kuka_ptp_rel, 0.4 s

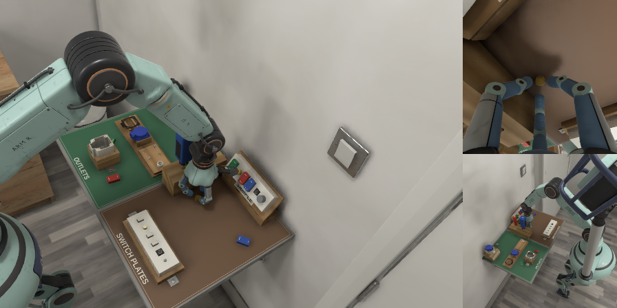R joints 1 43 94 3 36 145, 523 -6 835, 0 2 -100, -85 -53 -1, 30, tips 0 -23 147, 20 11 147, -20 11 147. Torso joints 285. Base. Camera 164 -578 1776, 42 53 -74, 86 -49 14

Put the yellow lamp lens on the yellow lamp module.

PTP_REL {A1 0.67, A2 2.02, A3 -0.51, A4 2.98, A5 -1.29, A6 -2.89}
GRIP(29.8)
